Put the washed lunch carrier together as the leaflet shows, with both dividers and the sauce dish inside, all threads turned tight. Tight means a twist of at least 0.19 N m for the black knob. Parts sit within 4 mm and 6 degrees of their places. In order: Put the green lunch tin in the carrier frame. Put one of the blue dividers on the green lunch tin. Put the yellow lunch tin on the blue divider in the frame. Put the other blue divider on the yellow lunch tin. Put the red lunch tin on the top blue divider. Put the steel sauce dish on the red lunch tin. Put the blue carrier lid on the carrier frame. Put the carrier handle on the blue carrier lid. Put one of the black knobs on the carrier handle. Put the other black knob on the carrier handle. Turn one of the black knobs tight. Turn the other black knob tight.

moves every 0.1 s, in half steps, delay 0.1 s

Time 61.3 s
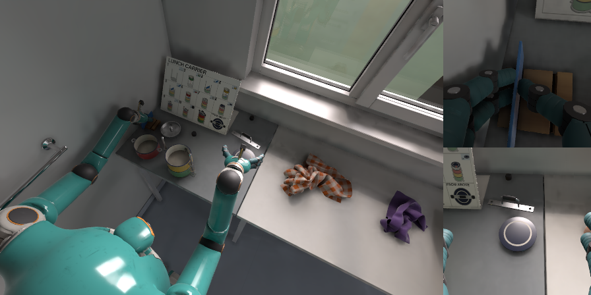C558 R526683361527557577594500467126t500425645i512574646m488574647e498716282 L403737447507579560595514471000t500508645i512492646m488493646e368708346

L510458493
L522456482499500499500
L544454465
L563454450499502499500
L572456442497504500500
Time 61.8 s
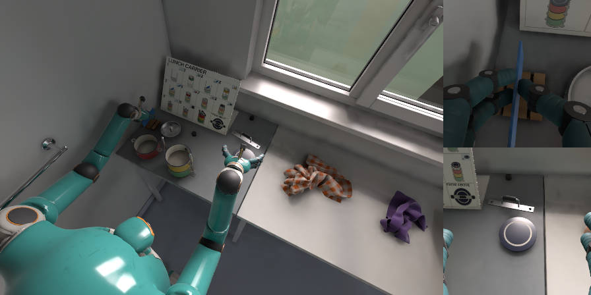C558 R526683361527557577594500467126t500425645i512574646m488574647e498716282 L412725440508580560594513470000t500508645i512492646m488493646e372708346

L572454442497506497500
L573454441497506497500e531498498
L572454439499506499500
L570456438497506497500
L572456436497508497500
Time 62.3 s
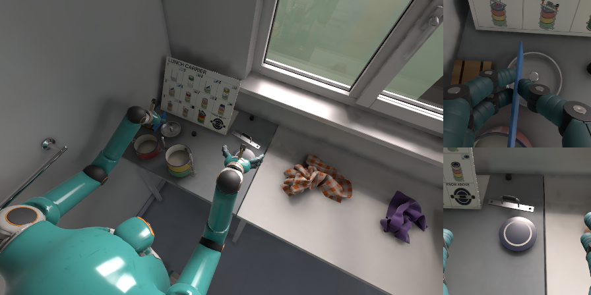C558 R526683361527557577594500467126t500425645i512574646m488574647e498716282 L432713423513580558593510465000t500508645i512492646m488493646e382708345

L572458433497508497500
L569462431496508496500
L565466426496510496500e540494490
L561472422497510494500e534498487
L554482414497510494500
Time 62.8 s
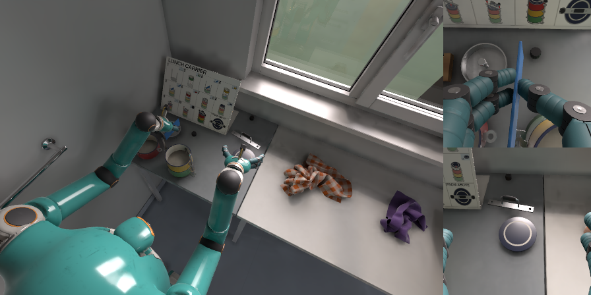C558 R526683361527557577594500467126t500425645i512574646m488574647e498716282 L451703403521581555590506457000t500508645i512492646m488493646e393706342

L543496408497512494500
L522514412497512494500
L503528421496510496500
L491530443497508497500
L489524464
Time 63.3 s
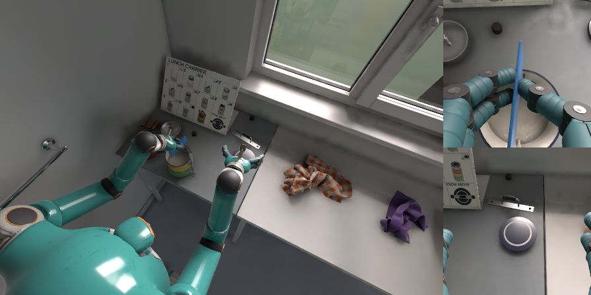C558 R526683361527557577594500467126t500425645i512574646m488574647e498716282 L457707382530581551586501448000t500508645i512492646m488493646e395716333

L492514483499502499500
hold
hold
hold
L501500501499496499500
L503502500497494497500
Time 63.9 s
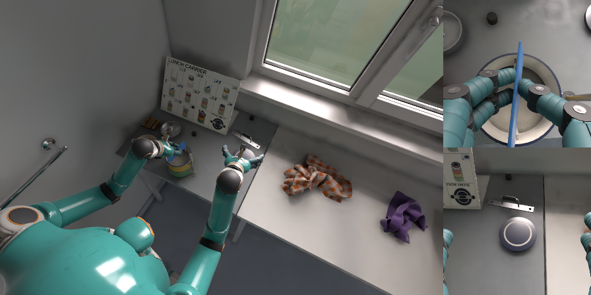C558 R526683361527557577594500467126t500425645i512574646m488574647e498716282 L456709379531581550585500448000t500508645i512492646m488493646e394718331

L503502500497494497500
L503504500497494497500
L503506500497494497500
L503510500497496497500
L501516501e492508497
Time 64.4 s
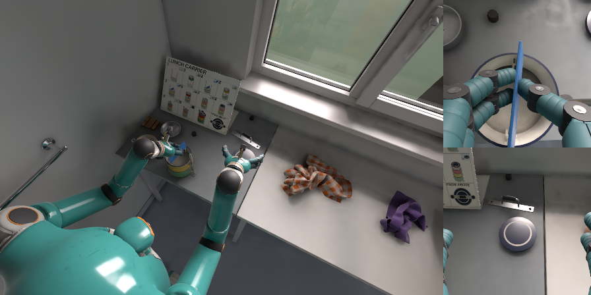C558 R526683361527557577594500467126t500425645i512574646m488574647e498716282 L457710379530581550588496453000t500508645i512492646m488493646e395719329

L500520500e487508495
L500514500e492506497
hold
hold
hold
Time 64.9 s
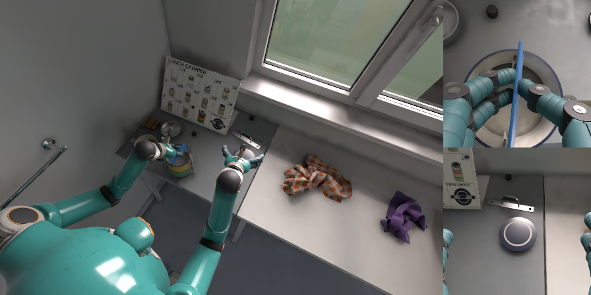C558 R526683361527557577594500467126t500425645i512574646m488574647e498716282 L457713379531581550588495453000t500508645i512492646m488493646e393720329

L500500500501500499500
L500502497
L500506497
L501508499
L500514500
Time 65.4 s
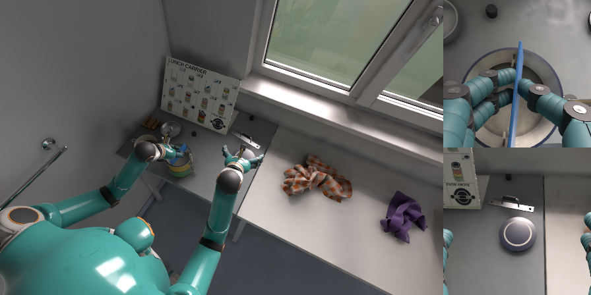C558 R526683361527557577594500467126t500425645i512574646m488574647e498716282 L457714379531581550588495453000t500508645i512492646m488493646e393720328

L500520500
L500530500
L500536500
L499530501
L499522501
